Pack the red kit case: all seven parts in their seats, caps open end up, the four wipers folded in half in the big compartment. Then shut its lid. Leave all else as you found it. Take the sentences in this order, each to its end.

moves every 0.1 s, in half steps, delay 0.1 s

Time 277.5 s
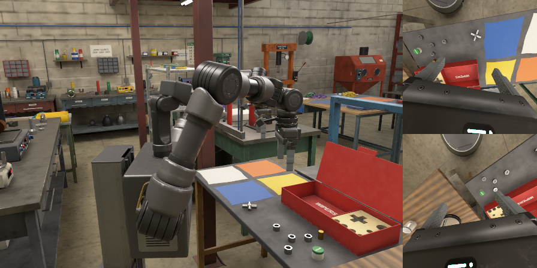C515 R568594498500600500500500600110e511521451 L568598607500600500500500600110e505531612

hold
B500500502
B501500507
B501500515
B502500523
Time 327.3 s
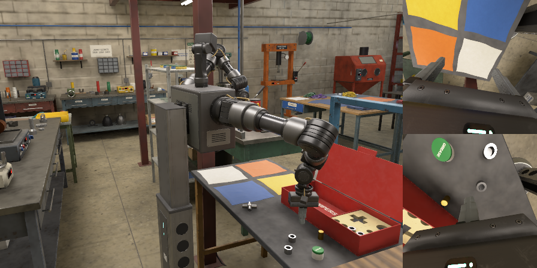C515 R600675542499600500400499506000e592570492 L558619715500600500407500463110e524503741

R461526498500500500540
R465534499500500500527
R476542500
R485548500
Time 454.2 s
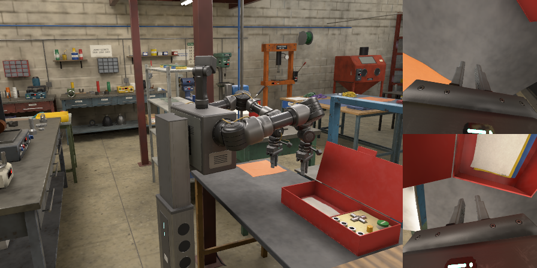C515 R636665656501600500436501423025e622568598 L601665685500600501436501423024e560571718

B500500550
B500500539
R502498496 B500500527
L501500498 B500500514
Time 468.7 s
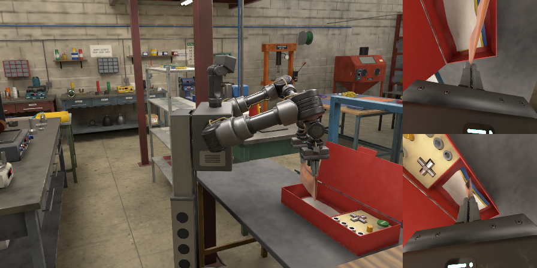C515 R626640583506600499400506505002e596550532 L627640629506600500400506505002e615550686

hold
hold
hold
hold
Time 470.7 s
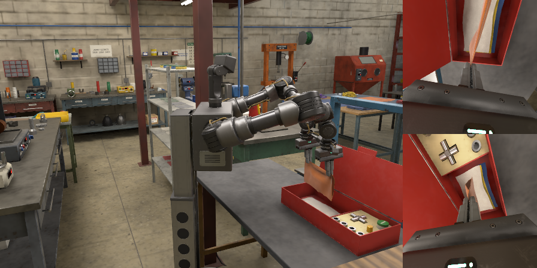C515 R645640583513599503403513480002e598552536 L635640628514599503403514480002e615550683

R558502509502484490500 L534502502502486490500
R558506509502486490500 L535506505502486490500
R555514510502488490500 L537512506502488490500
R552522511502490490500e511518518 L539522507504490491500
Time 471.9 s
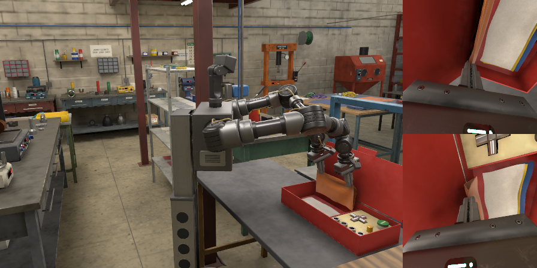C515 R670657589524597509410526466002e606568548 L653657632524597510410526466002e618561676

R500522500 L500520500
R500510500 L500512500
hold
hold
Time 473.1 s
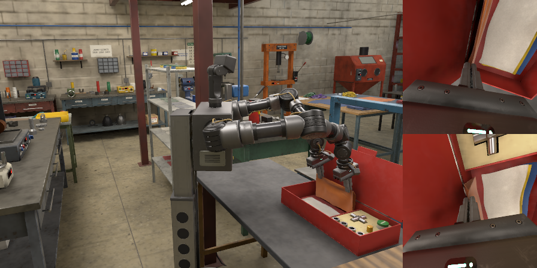C515 R669663589525596509410526466002e607572548 L653663632524597509410526466002e619566675

R470524489499500502500 L470524489499498502500
R466522487498500504500 L466522487498500504500
R466522487498500504500 L466520487498500504500
R468522488498500505500e497500488 L467522490498500504500
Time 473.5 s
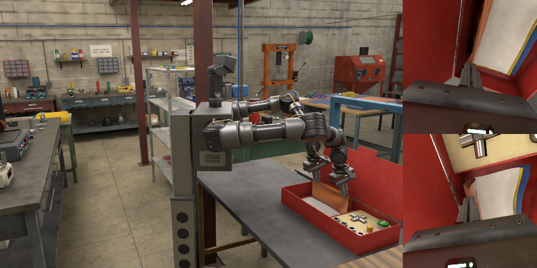C515 R663668586523597508409525466002e606574543 L647668629523597509409524465002e619569674

R470524489498500505500 L469526490498500505500
R470524489498500505500 L470526489498500505500
R470526489498500505500 L470526489498500505500
R470526489498500505500 L470524489498500505500
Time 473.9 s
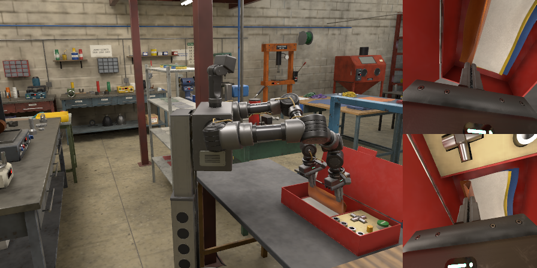C515 R657673584520598507409521465002e606575541 L640673627520598507409521465002e619572673

R470526489498500505500 L469524490498500505500
R470526489498500505500 L469526490498500505500
R470524489498500505500 L470526489499500506500
R470526489498500505500 L470526489499500506500
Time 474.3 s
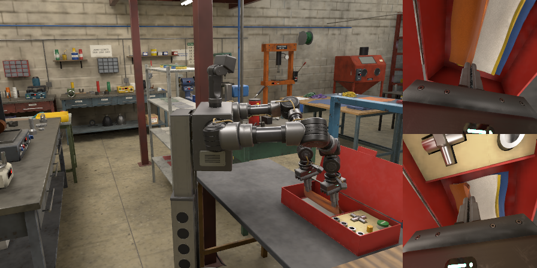C515 R651679582516599505408517465002e605578538 L634679625516599506408517465002e620577672

R470526489498500505500 L470526489498500505500
R470526489499500506500 L470526489498500505500
R474522490 L474522490498500504500
R477518492498500504500 L477518492498500504500
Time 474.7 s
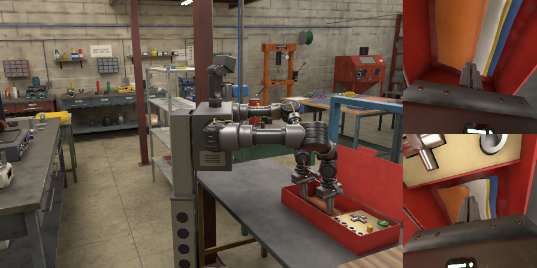C515 R645684579512599504407513465002e605581536 L628684622512599505407513465002e620581670

R483514494 L483514494
R486510496 L488510497499500502500
R492506499499498502500
R498502499 L496502500
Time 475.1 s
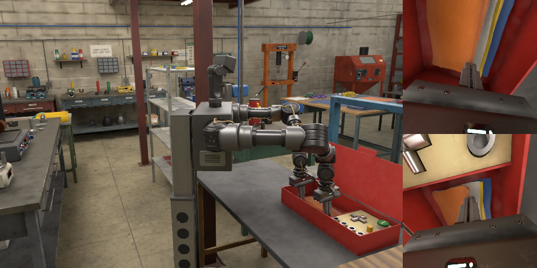C515 R641687578511599504407512465002e605582535 L625687621511599504407511465002e620584669

hold
hold
hold
R500498500500502500522 L500500500500500500522
hold
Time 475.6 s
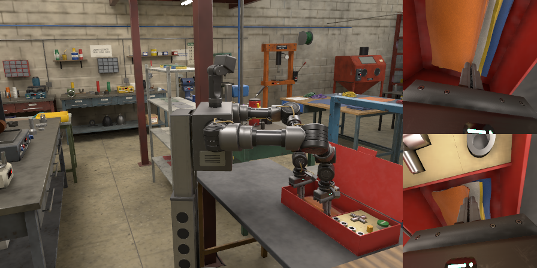C515 R642687578510599503407511464002e605583535 L625687621511599504407511465002e620584669

R500500500500500500500
hold
hold
hold
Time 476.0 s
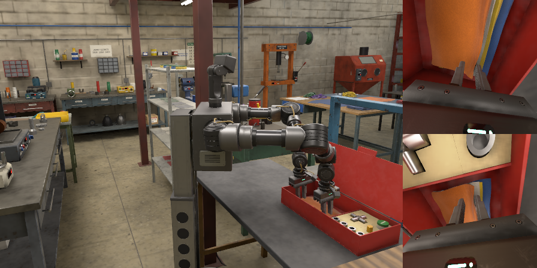C515 R642687578510599503407511465024e605583535 L625687621511599504407511465024e620584669

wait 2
R498480499 L500480500499500502500
R498460499499500502500 L500460500
R498436499498500504500e496450500 L497436501498500504500
R497424501e494440504 L497424501
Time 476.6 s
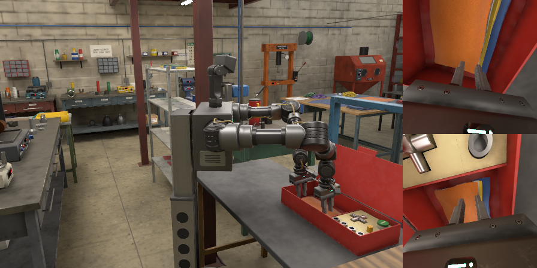C515 R641682578510599503407510465024e604580534 L625682621510599504407510465024e620581670

R499416502498500504500 L498416504498500504500
R502420501 L496420509499500506500e495438522
R504436502500500500500 L485436528499504508500e499448541
R504458502502500496500 L472456551499510508500e502460563
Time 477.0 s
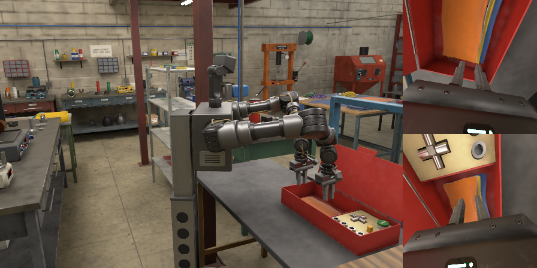C515 R642665578508600502407508465024e603568534 L624665622506600502407507465024e619569674

R505472502502500496500 L464472569499512508500
R506476505502500496500 L462478575499512508500
R505478504502500496500 L462482575498512505500
R504478502502500495500 L464484574498512504500
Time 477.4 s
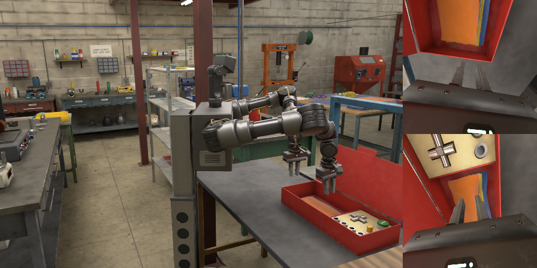C515 R643659579511599504407511465024e601563533 L617659636501600500404502473024e620563688

R504476500 L462484573501510503500
R504476500502500496500 L462484573502510501500
R504476502502500496500 L464486574500510500500
R504478502502500496500 L463488576500510500500
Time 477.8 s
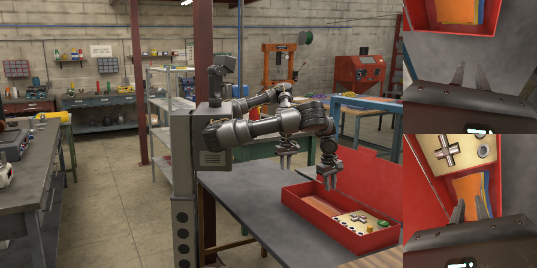C515 R644655579514599505407514465024e600561532 L609656651501600500402501480024e618560703

R505478502 L463490576502510501500e483484567
R506480501501500498500 L464492574502508501500e481486566
R504484500 L467494567502508501500e482492560
R502488501501500498500 L472496557e482496553
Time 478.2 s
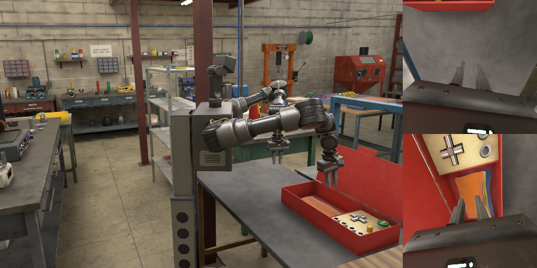C515 R645650579515599506408516465024e599558531 L602654666501600500401501486024e615558717

R502492501 L480498544502504501500e486498540
R503494499501500498500 L486500531e490500526
L493500515500502500500
L496500505
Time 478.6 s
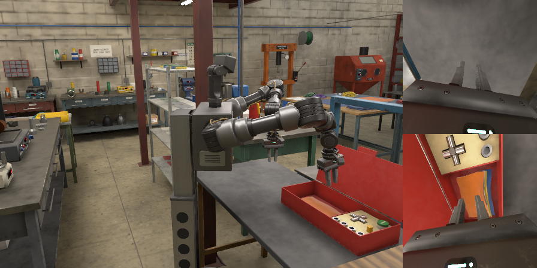C515 R645649580516598506408517465024e598557530 L598654674501600500401501489024e611557726

hold
hold
hold
R500494500 L500496500
R500484500e499480502 L500484500e500484500
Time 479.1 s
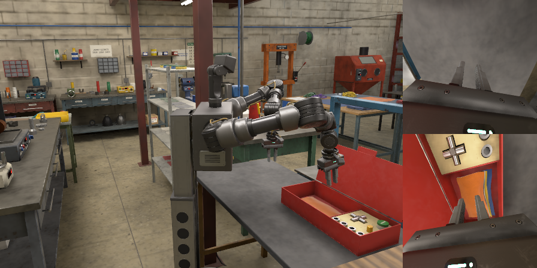C515 R645649579516598506408518465024e598557530 L598654675501600500401501490024e611557727

R500468500e501464503 L500468500e501468498
R497454501e501452503 L500454500e501454498
R497444501e499448502 L498444499e497446501
R498442499e497448501 L498442499e495444502
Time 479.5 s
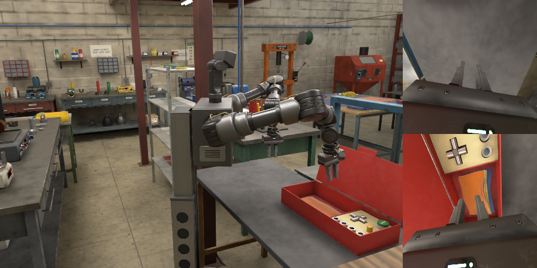C515 R645641579516598506408518465024e598551531 L598646675501600500401501490024e611551727

R500450500e498454499 L500450500e497452501
R500456500e500458500 L500458500e500458500
R500458500e502458501 L500460500e500460500
R500460500e502458501 L500460500e500460500
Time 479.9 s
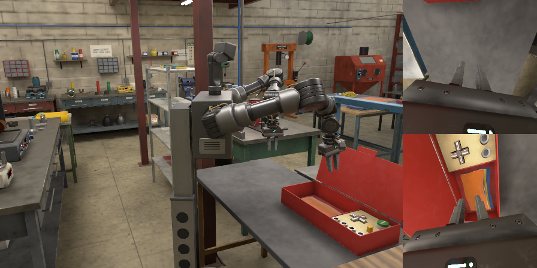C515 R645631579516598506408518465024e598541531 L598636674501600500401501490024e610541727

R500462500e502460501 L500460500e503460499
R500468500e504464502 L500468500e506466496
R500482500 L500482500
hold
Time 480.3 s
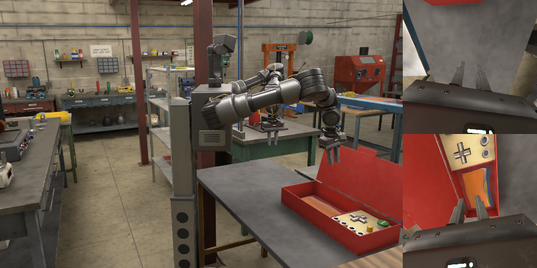C515 R645623579516598506408518465024e598532531 L598629674501600500401501490024e611533727

hold
hold
hold
hold
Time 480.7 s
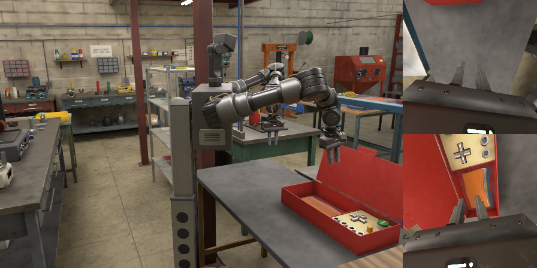C515 R645624579516598506408517465024e598532531 L598629674501600500401501490024e611532727

R509490504501500498508
R523482508502500496500
R537474515503500493500
R548470520502500490500
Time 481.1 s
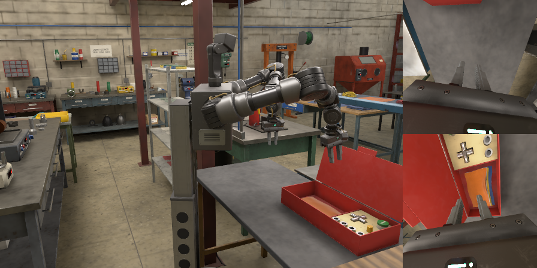C515 R648621580518598507408519465032e598531531 L598629674501600500401501490024e611532727

R551468523502500490500
R554468522502500490500
R555470523505500489500
R558474522505500489500
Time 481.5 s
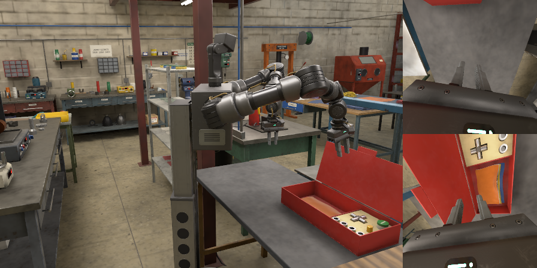C515 R659615585525596509410526466032e599530536 L598629675501600500401501490024e611532727

R556476521505500489500
R557478519502500490500
R558478522503500488500
R560482523503500488500
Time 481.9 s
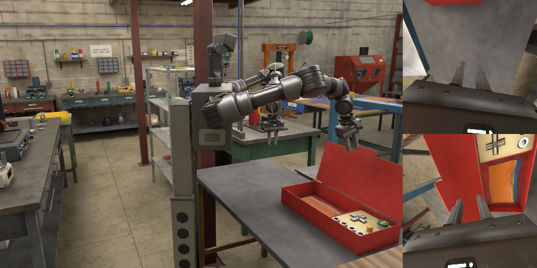C515 R672610590532594512412534467032e602531544 L598629674501600500401501490024e611532727

R560486523504500491500e511506544
R558492522502500495500
R558496522501500494500
R558504522
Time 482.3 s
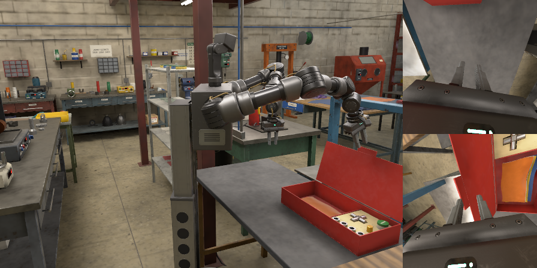C515 R683608594536592514414539467032e604532552 L598629674501600500401501490024e611532727

R547516517502500496500
R532528512
R514540504
R501540498
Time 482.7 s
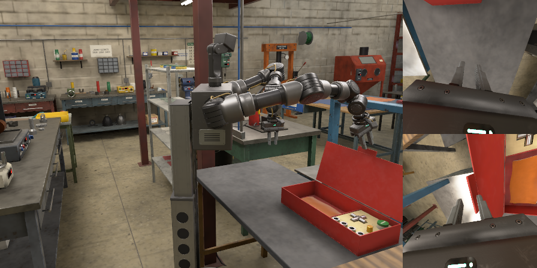C515 R691612598538591515415540467032e606539563 L598629675501600500401501490024e611532727

R494534495
R493522497
R494512499
hold
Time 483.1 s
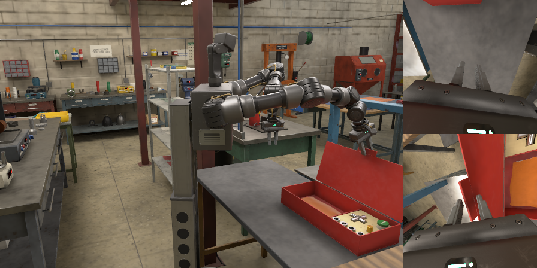C515 R690618597538591515415541467032e607543562 L598629674501600500401501490024e611532727

hold
hold
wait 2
R491498496501500498494
R484494493
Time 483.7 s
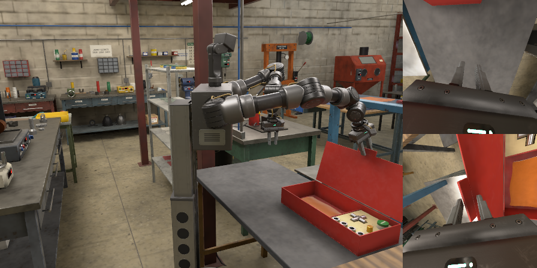C515 R690619597538591515415541467032e607543561 L598629674501600500401501490024e611532727

R475492488502500496500
R465494486502500495500
R459494484502500495500
R458494485502500495500
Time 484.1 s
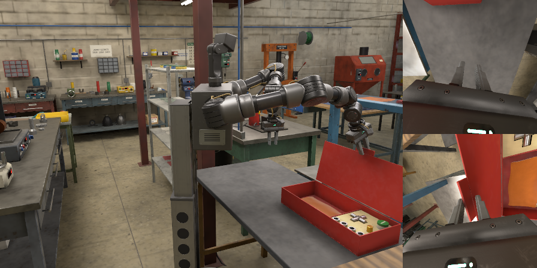C515 R686617595541590516416544468027e606540552 L598629675501600500401501490024e611532727

R460496486502500495500
R462498487502500495500
R463500485502500496500e484484458
R463502485502500496500
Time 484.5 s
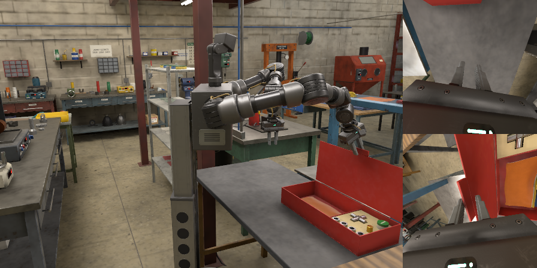C515 R678616592545588517418548469027e603537540 L598629674501600500401501490024e611532727

R461502484502500495500
R460504486502500495500
R466504487502500496500
R472504489502500496500
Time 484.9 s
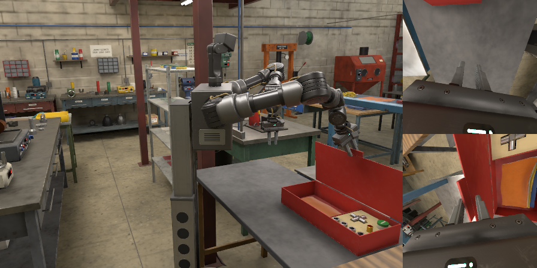C515 R670617589548586518420552470027e600535532 L598629675501600500401501490024e611532727

R479504493
R485504495501500498500
hold
hold
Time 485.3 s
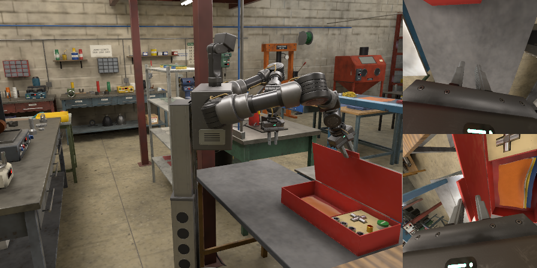C515 R665617588550584519421554470026e598535527 L598629674501600500401501490024e611532727

hold
R489502495501500498500
R477506492502500496500
R465510486502500495500
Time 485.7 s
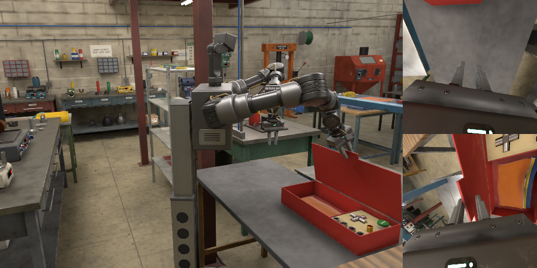C515 R664618587551584519422554470026e598536526 L598629675501600500401501490024e611532727

R457514483502500495500
R453516483502500495500
R455520484503500493500
R456522485503500493500e483510466
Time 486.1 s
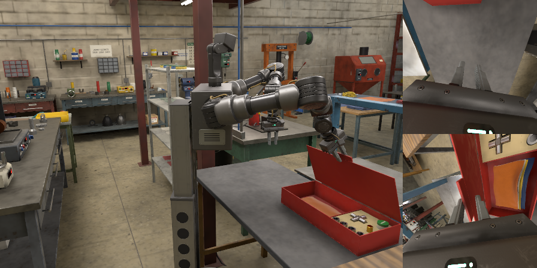C515 R655621584555581521424558471026e595537519 L598629674501600500401501490024e611532727

R457524483501500492500e485516469
R458524485501500492500e485520469
R458528485503500493500e484528467
R460530486503500493500
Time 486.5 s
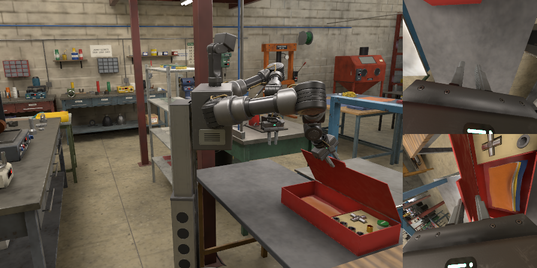C515 R647626581559577522428563472026e591541512 L598629675501600500401501490024e611532727

R461532484503500493500
R465532486504500491500
R465534486504500491500
R466536487502500490500
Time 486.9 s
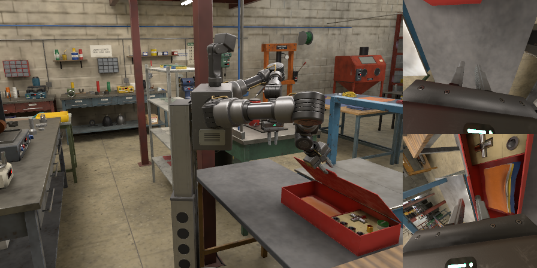C515 R639632577564573524431568474026e588549505 L598629674501600500401501490024e611532727

R468538488501500492500
R469540490503498493500
R471540491504498491500
R472542489504500491500
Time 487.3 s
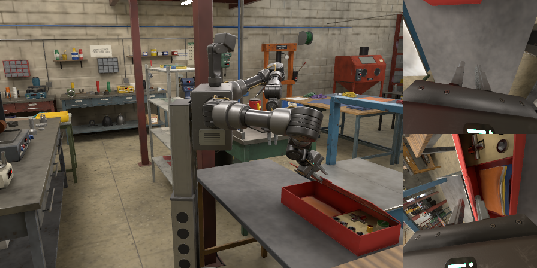C515 R632640575568569526436572475026e583560498 L598629675501600500401501490024e611532727

R476542491504500491500e452580465
R477542492504500491500e451580473
R477544492504500491500e447582476
R481546494504500491500e448582483
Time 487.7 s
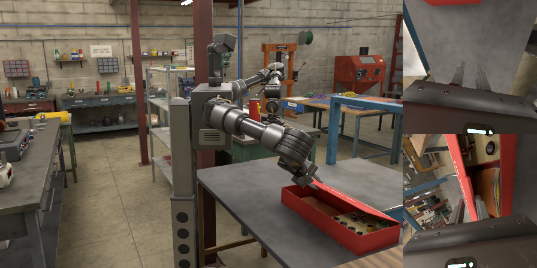C515 R627649573572564527440577477026e574577491 L598629674501600500401501490024e611532727

R483546494502500490500e452578489
R485546493502500490500e459572499
R487548494502500490500e465566504
R491548496505500489500e472560509
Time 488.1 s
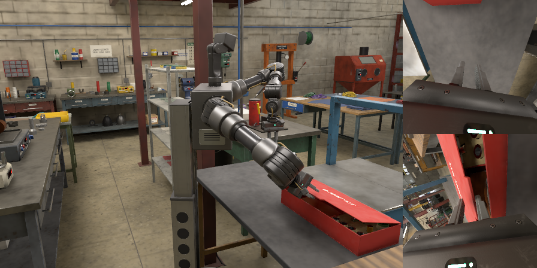C515 R624659572575559528445581479026e565592489 L598629674501600500401501490024e611532727

R493546497505500489500
R493542497504500491500
R494536499501500494500
R496528500501500494500
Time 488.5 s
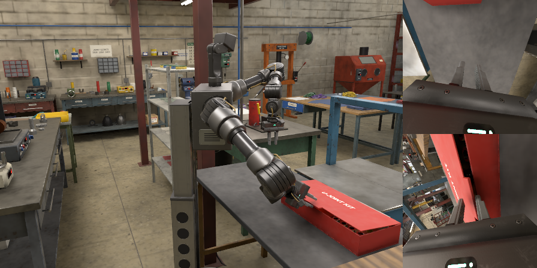C515 R622669571579553530450585481026e559605491 L598629674501600500401501490024e611532727

R497520501
R500518500502500496500
R500516500502500496500
R500516500502500496500
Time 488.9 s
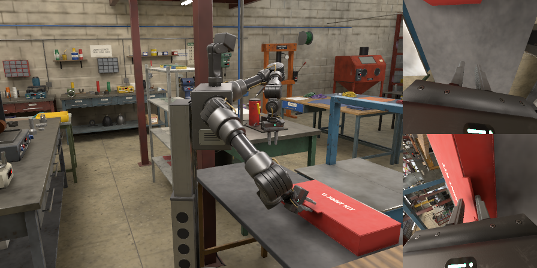C515 R622673571581551530453586482026e558608493 L598629674501600500401501490024e611532727

R500516500
R500510500
hold
hold
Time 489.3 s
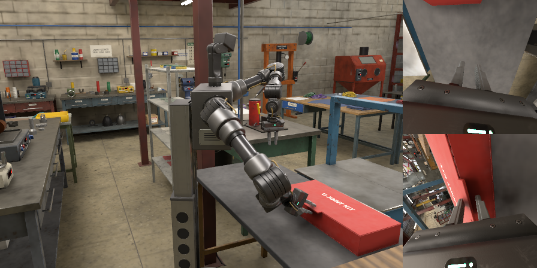C515 R622675571581549531454587482027e557610494 L598629674501600500401501490024e611532727

R499506502
R499508502
R500510500
R500512500
R500514500
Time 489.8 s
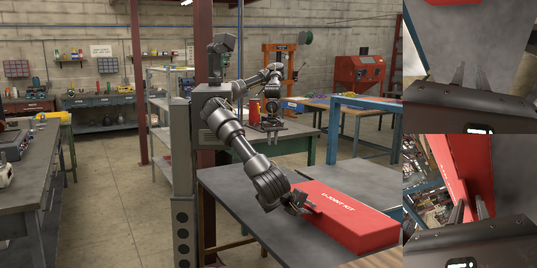C515 R622675571582549531455587483028e557611494 L597629674501600500401501490024e611532727

hold
R500514500
hold
hold
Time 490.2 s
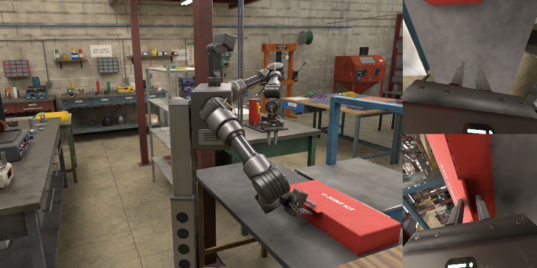C515 R622675571582548531455588483028e557611494 L597629675501600500401501490024e611532727

R500508500498500505540 L503500499500500500540
R498502499498500505540 L503500499500500500540
R492498499498500505540 L503500499500500500540
R485496495498500504540 L500500500500500500540
R476484491499500502540 L498498499500500500540
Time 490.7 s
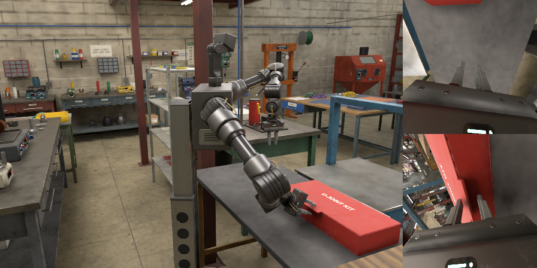C515 R621675571581550531454587482041e557611494 L598629674501600500401501489024e611532727

R464476488500500500540e482486481 L497498501500500500540
R460472486500500500540 L500500500500500500540
R459474484500500500537 L500502500500500500540
R461474484 L500500500500500500540
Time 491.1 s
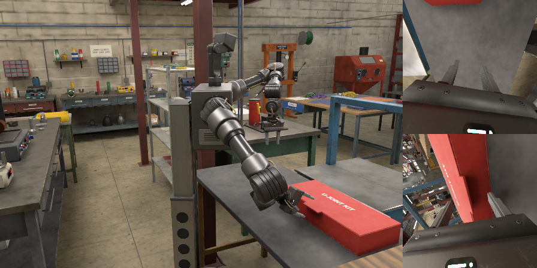C515 R615671568581550530453587482087e553608490 L598629674501600500401501490057e611532727

R461472484499500502500 L500500500500500500539
R463468485498500504500
R465468486498500505500
R469472486498500505500
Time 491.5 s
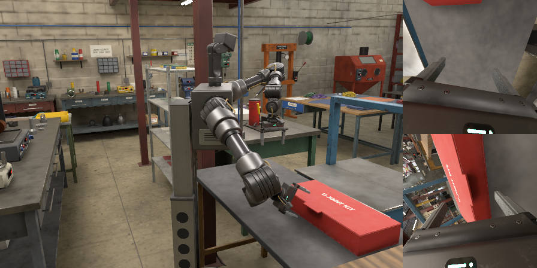C515 R607665565580551530452586482110e546606485 L598629674501600500401501490110e611532727

R475476488499500506500
R482480492
R487486494498500504500
R493492497
